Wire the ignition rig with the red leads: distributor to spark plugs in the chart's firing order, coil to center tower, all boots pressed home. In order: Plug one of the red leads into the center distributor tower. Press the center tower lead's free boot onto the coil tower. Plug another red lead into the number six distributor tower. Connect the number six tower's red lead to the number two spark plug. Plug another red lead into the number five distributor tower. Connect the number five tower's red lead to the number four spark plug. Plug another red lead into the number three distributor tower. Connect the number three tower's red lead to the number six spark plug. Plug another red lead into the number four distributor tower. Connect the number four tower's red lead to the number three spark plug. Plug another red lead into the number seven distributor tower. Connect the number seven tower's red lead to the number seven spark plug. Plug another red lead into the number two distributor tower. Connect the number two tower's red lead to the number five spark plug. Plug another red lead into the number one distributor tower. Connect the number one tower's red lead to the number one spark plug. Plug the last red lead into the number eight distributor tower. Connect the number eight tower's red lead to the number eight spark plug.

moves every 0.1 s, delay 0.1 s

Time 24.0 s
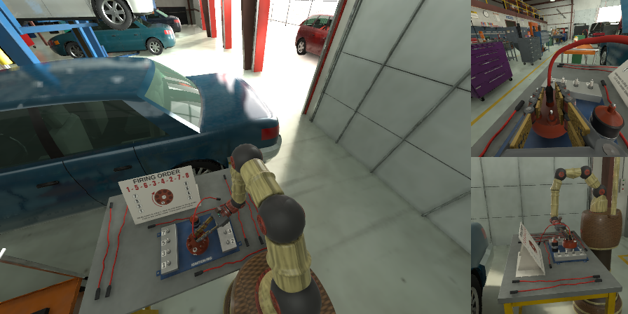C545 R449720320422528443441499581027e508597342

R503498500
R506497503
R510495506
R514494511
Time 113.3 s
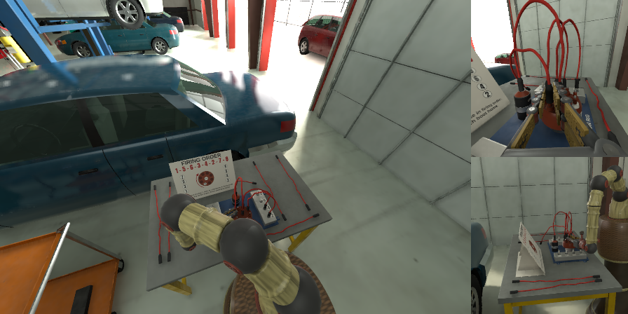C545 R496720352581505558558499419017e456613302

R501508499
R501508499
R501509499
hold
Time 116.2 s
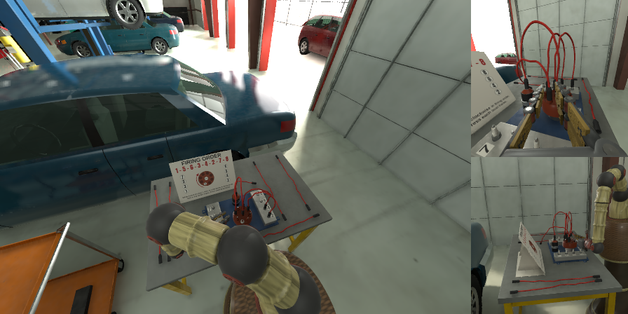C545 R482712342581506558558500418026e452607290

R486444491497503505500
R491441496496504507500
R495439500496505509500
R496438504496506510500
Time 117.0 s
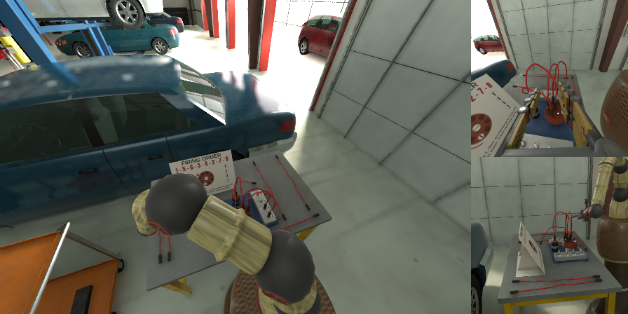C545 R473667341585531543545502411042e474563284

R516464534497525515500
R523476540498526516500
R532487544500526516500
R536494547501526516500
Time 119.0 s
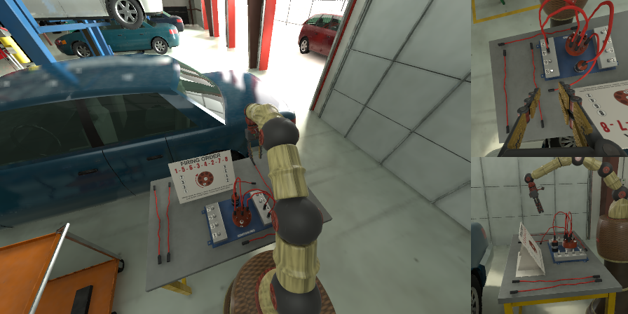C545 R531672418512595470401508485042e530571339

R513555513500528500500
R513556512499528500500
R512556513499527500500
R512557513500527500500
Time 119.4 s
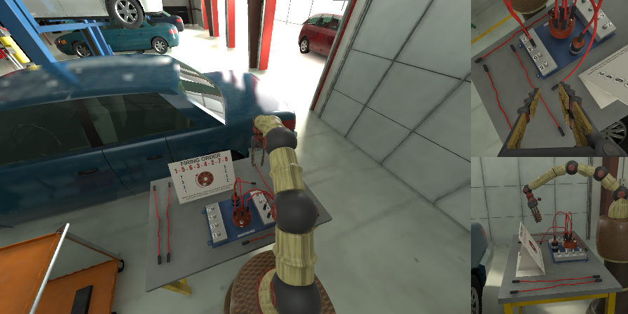C545 R537695424499594466403508524042e537587350

R512556513500528500500
R511554512500527501500
R510548510500524501500
R507540508500520500500
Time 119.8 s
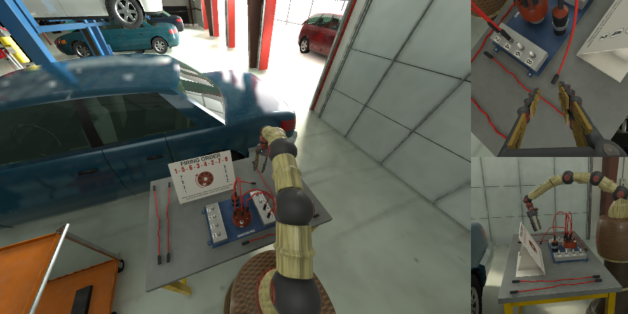C545 R542717430486593467419508558042e544606357

R505528504501514500500
R501517502501509500500
R500506500
hold
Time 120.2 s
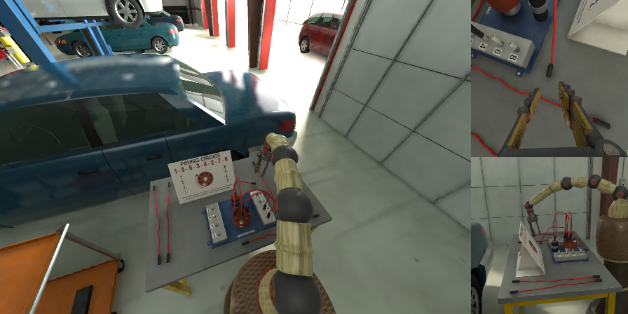C545 R545730433479593471434508574042e548616359

hold
hold
R499499498
R498499497
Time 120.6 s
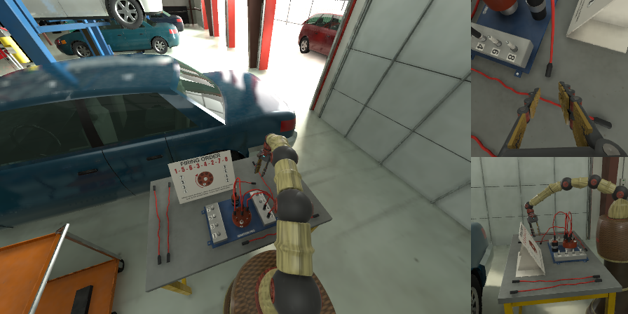C545 R545731434479593471434508575042e549617360

R497499497
R497498497
hold
hold
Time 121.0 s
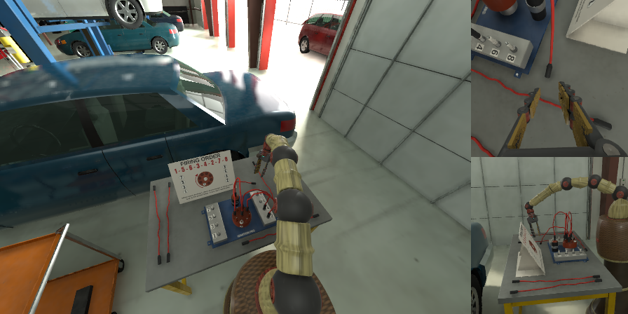C545 R544731433479593471434508575042e548616360

R499498498500501500500
R496500495500503499500
R492502491501505498500
R486505485502508496500
R481506481502512494500
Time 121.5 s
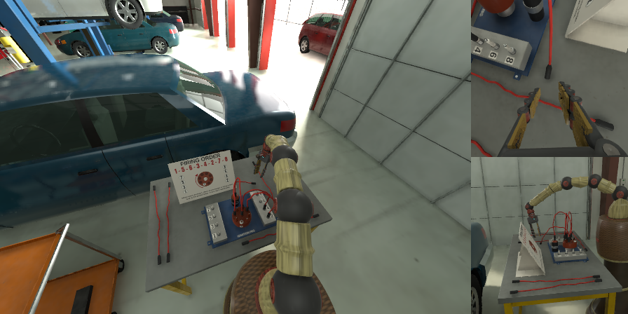C545 R543732432479594472437509577042e547614359

R478509478502514493500
R480512480501513494500
R485514485501509496500
R491517490500504498500
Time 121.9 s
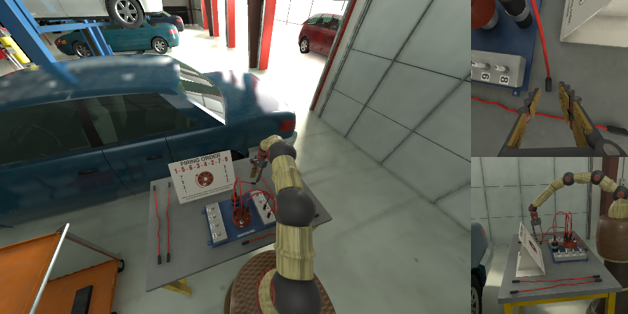C545 R536736425483596478453511587042e542606356

R495517494
R497516495500500500500
R497511496
R498506496
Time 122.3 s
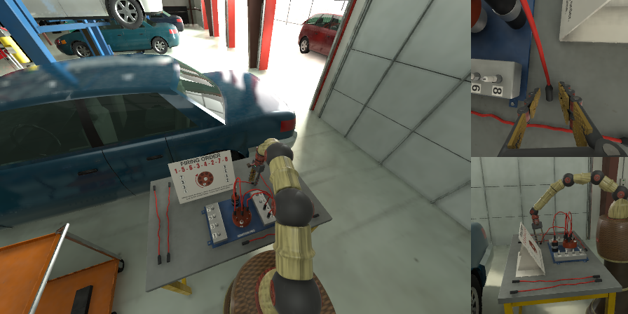C545 R533744422484596478456513589042e541609356

hold
R499499498
hold
hold
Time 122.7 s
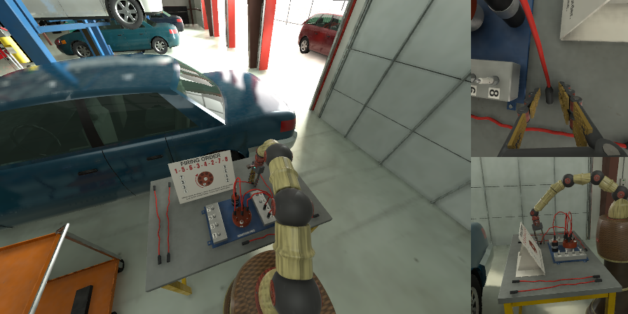C545 R533746422484596479456512589042e540610356

R499499499500500500460
R499499499500500500460
R499499498500500500460
R500499498
hold
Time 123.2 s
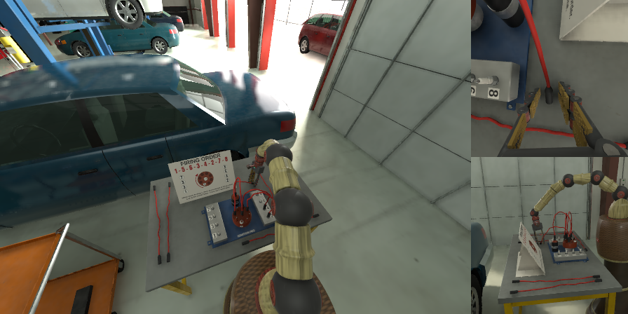C545 R532746422484596479456512589041e540610356

R500499498500500500464
hold
hold
hold
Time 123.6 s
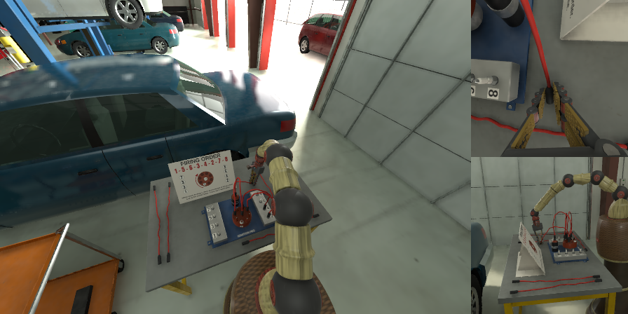C545 R533746422483596479456512589017e540610356

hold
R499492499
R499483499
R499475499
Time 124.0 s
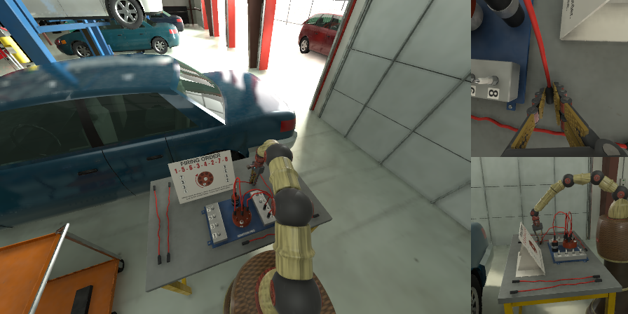C545 R533746421483596479456512589016e540609356

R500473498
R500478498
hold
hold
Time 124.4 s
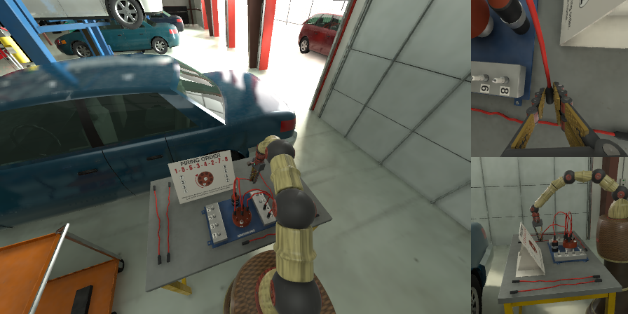C545 R533736422483596480456511589017e540602354

hold
R499498499
hold
hold
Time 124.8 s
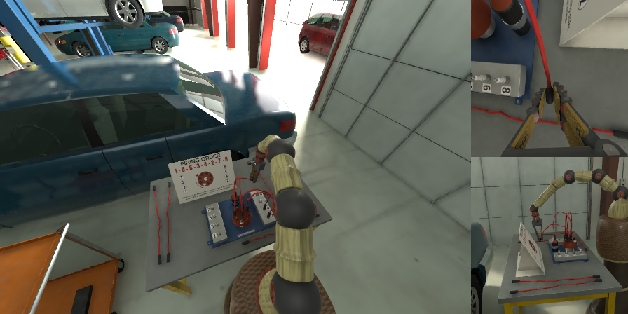C545 R533736422483596479456512589017e540603354

R500497498
hold
R500497499
hold
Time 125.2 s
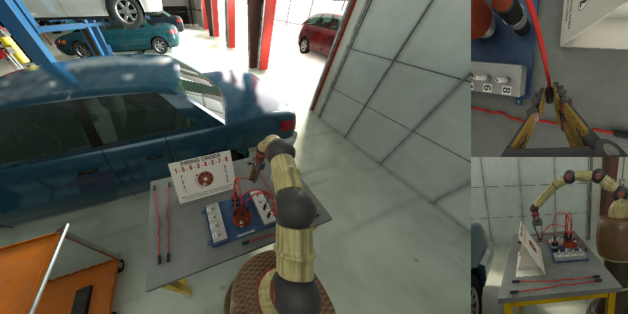C545 R533736422483596479456512589016e540602354

hold
R502495495499500501500
R507492492498500504500
R515488486497500509500
R522484481496500512500
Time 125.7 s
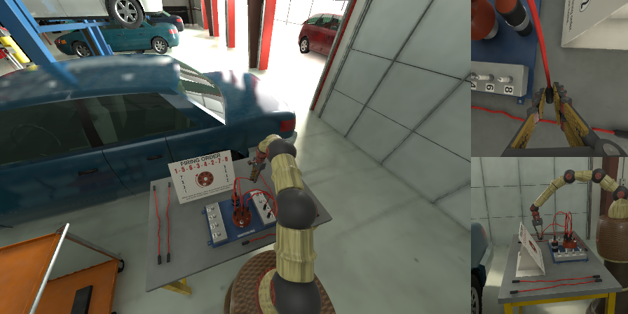C545 R534735420482596478456512589016e542601353

R523483481496500513500
R521484483496500512500
R518487484495500511500
R516487484495500510500
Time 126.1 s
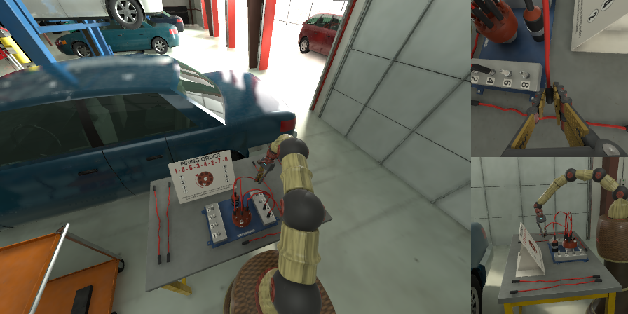C545 R542729414466590474454508588016e552599352

R516487484496499510500
R516487483496499510500
R516487483496499510500
R515487483495500510500
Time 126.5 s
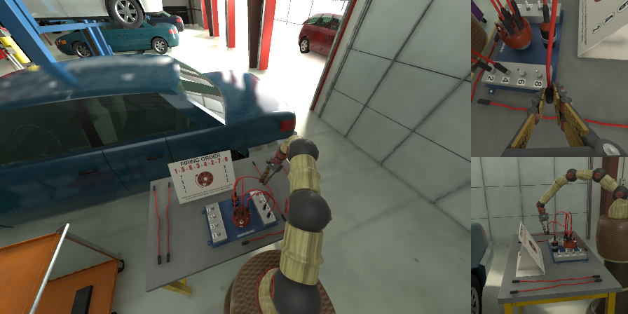C545 R549724408454583469452507588016e560600350

R512487484496499510500
R509488483496499510500
R507488483496499510500
R506489483495499511500
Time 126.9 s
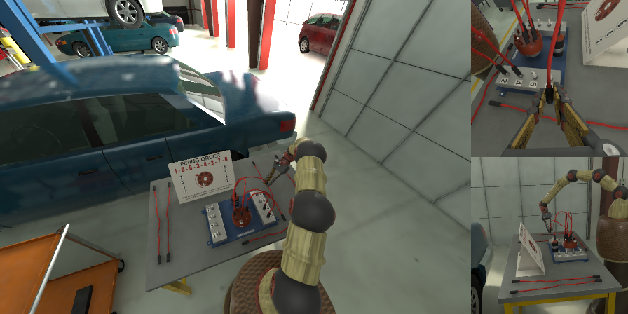C545 R554720402443574464451504587016e567601349

R503490483495499511500
R498492482495499510500
R495492482495498510500
R493492481495498510500
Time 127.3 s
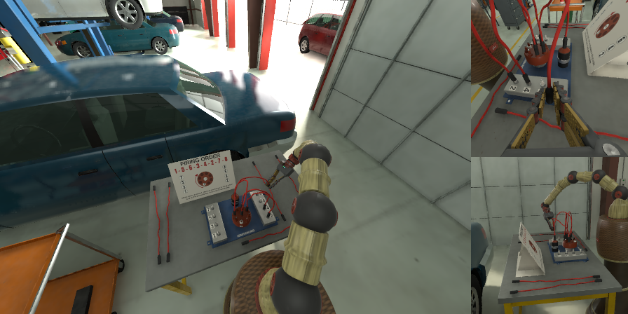C545 R555717396434563459449503586016e572604349

R487495476494498512500
R479499472493498514500
R475504473493498512500
R477506479495499509500
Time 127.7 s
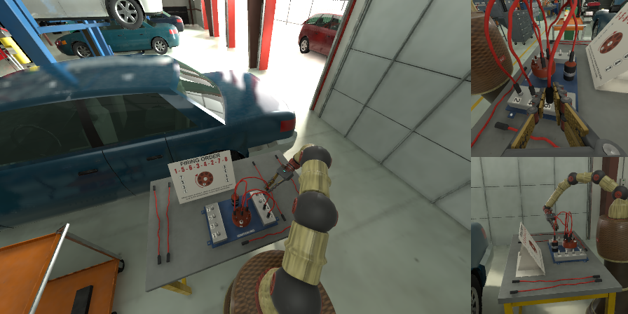C545 R550715387426548453447501585016e573608349

R484506486
R491504492
R497501497
hold
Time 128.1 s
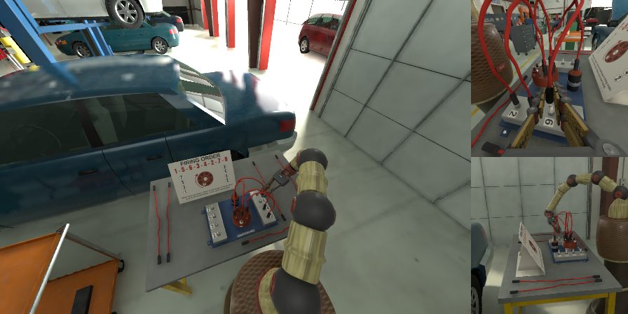C545 R543718381423539450446500584016e572611350

hold
hold
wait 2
R497502497501500501500
R495507495502500501500
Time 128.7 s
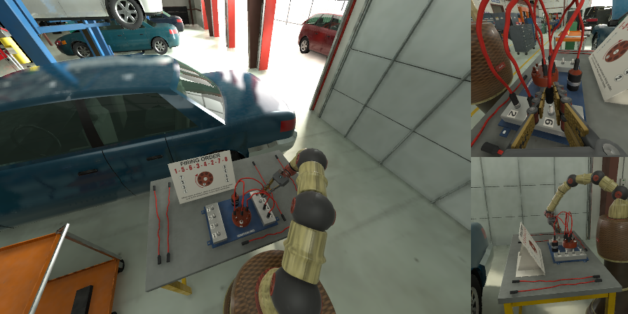C545 R543718381423540450446500584016e572611350

R494510495
R496509497
R497509498501500500500
R499509498
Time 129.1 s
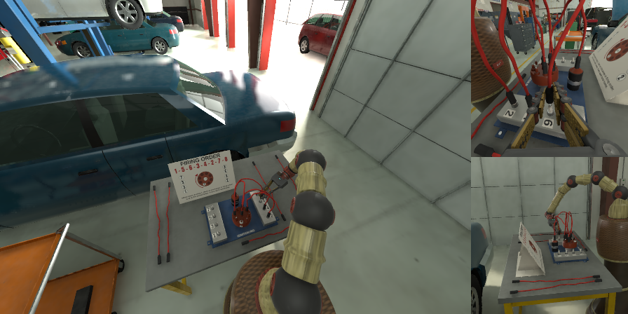C545 R542722380423540451446499584016e571613351

R499508498
R500507499
R499506499
R499505498
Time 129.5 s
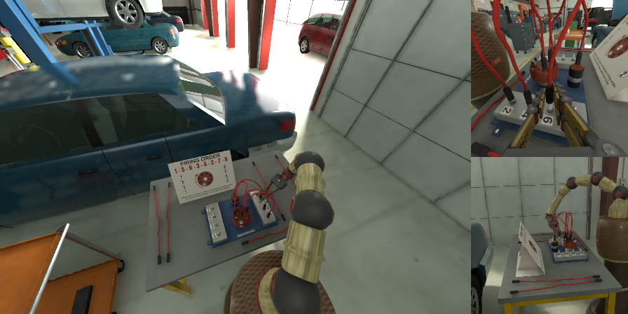C545 R541726380422540451446498584016e572617351

R499503498
hold
hold
R498502498
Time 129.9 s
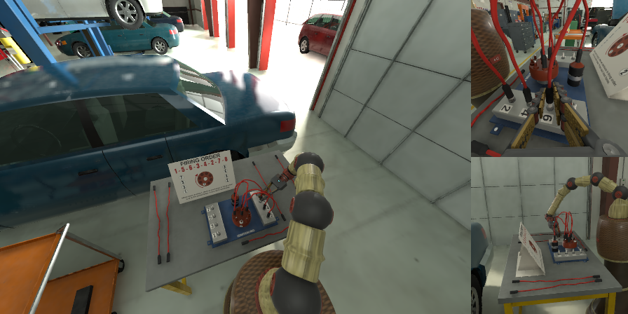C545 R542728381422540451446498584016e572618352

R498504498
R498507498
R498508498
R498509498
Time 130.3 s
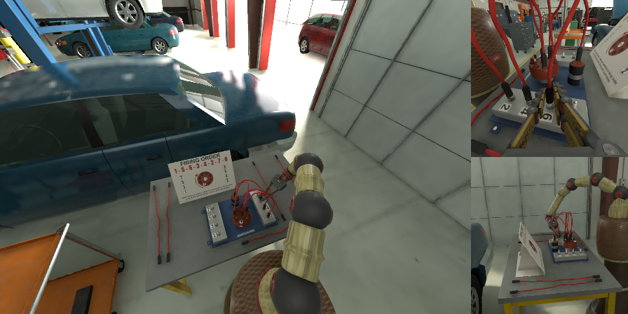C545 R542729381422540451446498584016e572620353

R498510498
R498507498
hold
hold
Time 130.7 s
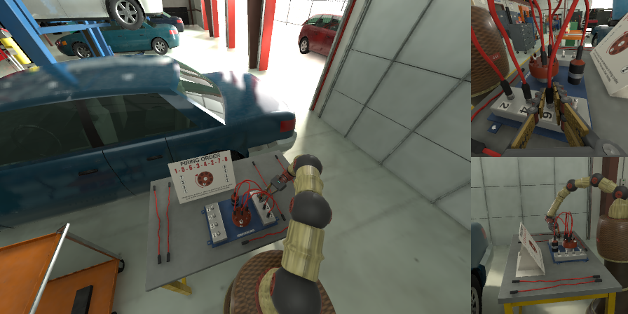C545 R542731382422539451446498584016e572622354

R499501498
R500497498
R500496498
hold
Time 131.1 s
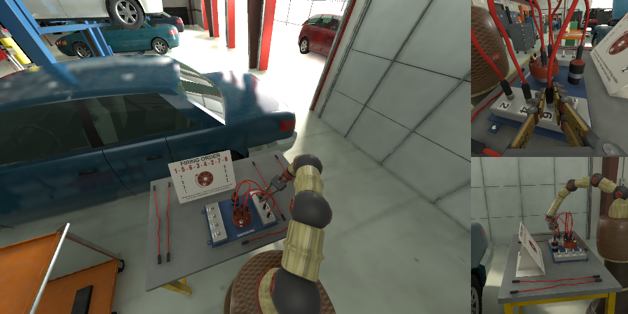C545 R542730381422539451446498584016e572621353

hold
R500497498
R500498498500500500510
R500498498500500500509
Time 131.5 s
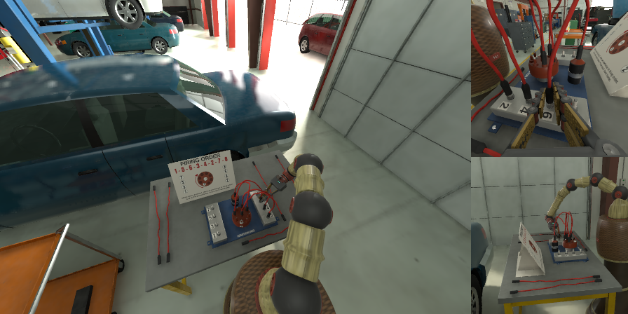C545 R542730380422540451446498584016e572620352

hold
hold
hold
R499499499
hold
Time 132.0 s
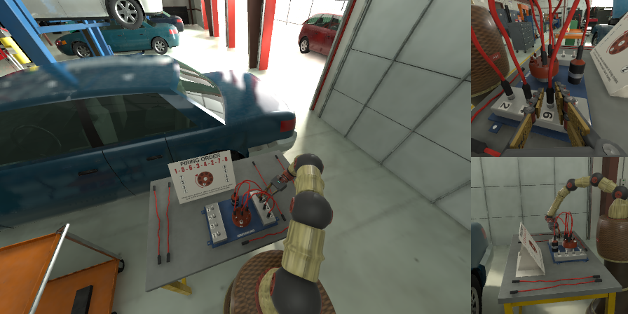C545 R542730380422540451446498584026e572620352

R501498500
R504496502
R509493505
R514489508501499499500
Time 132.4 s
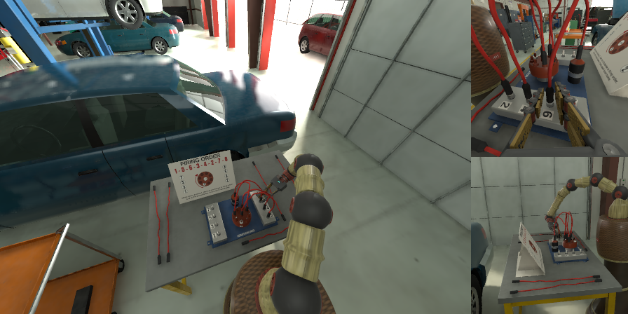C545 R543730381422540451446498584026e573621352

R521485514502499497500
R523480519503498495500
R518475525505496492500
R508470529507493490510
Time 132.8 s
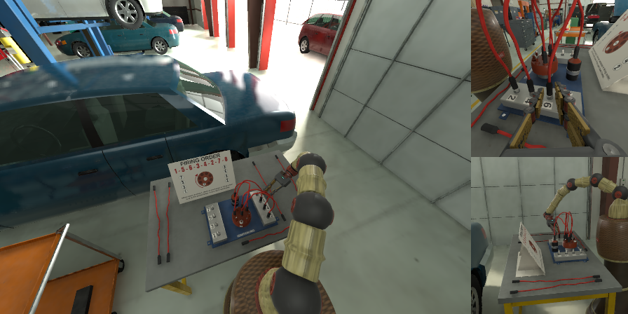C545 R550725386424544451445498583026e575619352

R493466533508491489500
R480464534509489490500
R470463534509488490500
R465463532509488490500
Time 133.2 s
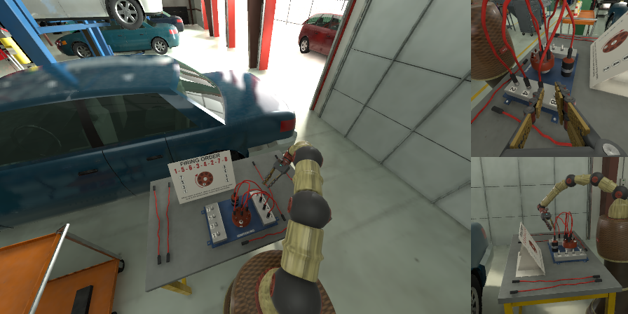C545 R549713399437558448435498576026e566610354

R460465527510488491500
R456468521511488491500
R450473514511488492500
R445475509511487492500
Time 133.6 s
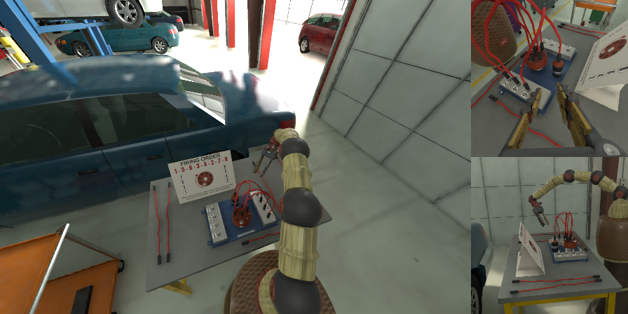C545 R535700411455573448423499564036e551600354

R442478505511487492500
R441478504512487493500
R441479504513487494500
R441479504513487494500
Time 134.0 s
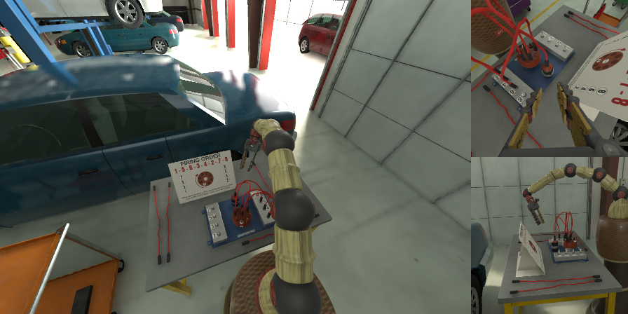C545 R513691415473584453413499549036e534589350

R441479503513487495500
R441480503513487495500
R442480503514487496500
R442480504514487497500
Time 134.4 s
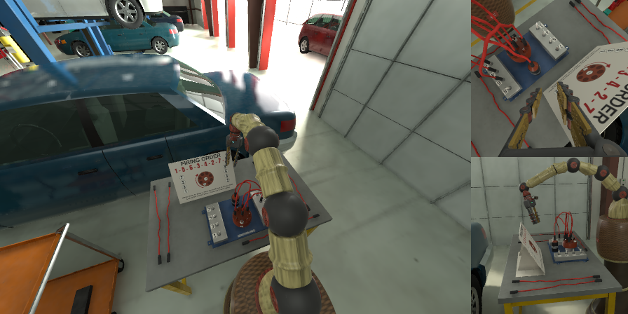C545 R489684417488593466405500531036e518581344

R443479503514486498500
R444479503514486498500
R444479503514487499500
R444480504514487500500
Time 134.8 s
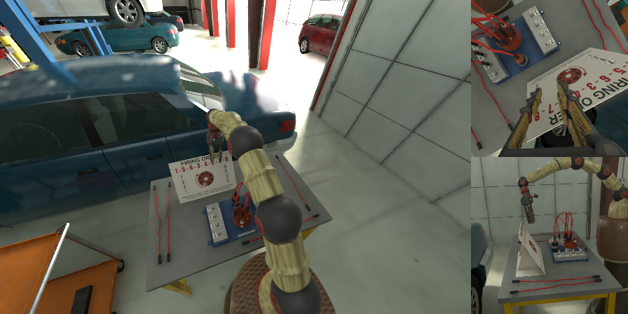C545 R466676420498599483401500513036e505576337

R445481504515487501500
R445481503515487501500
R445481503514487501500
R445481504513486502500
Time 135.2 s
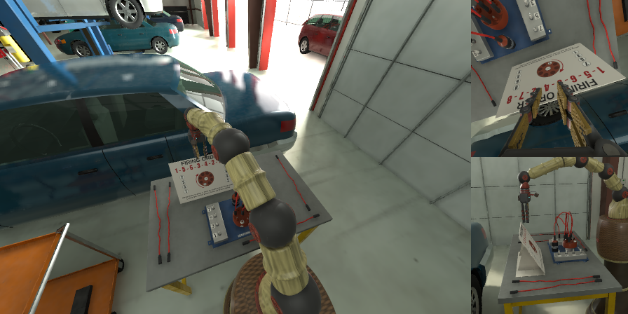C545 R443669422500600503400500495036e495574330

R445484506512486503500
R445487508510486503500
R444491509509486503500
R445493510507487503500e470542510
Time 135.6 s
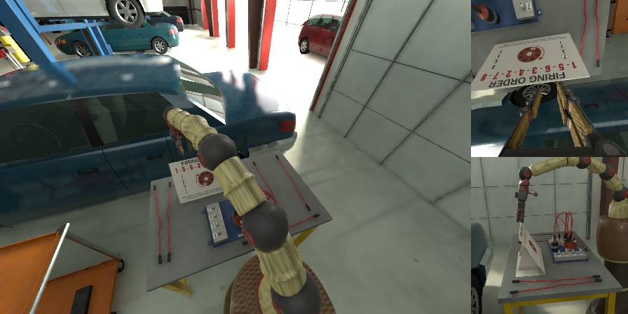C545 R421663425496598518403500476036e485577327

R452495509506488503500
R461496507505490502500
R474495505504493502500
R485496502502496502500
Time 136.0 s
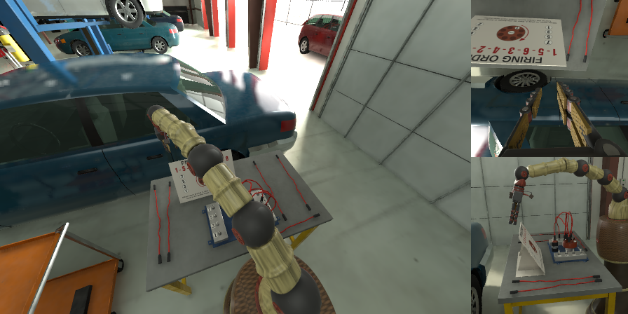C545 R401660429490596525408501460036e476588329

R496498500
R501498499501499501500
hold
hold
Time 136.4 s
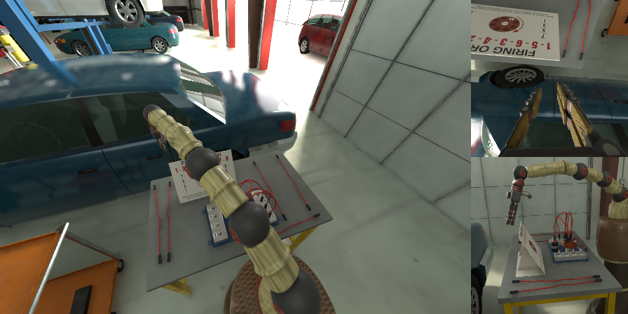C545 R396660430488596526410501456036e473592330

hold
hold
hold
R504498498
R506498499
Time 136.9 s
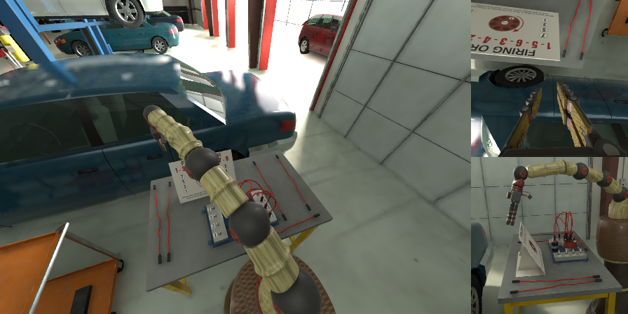C545 R396660430488596527410501456036e473592330

hold
hold
hold
hold
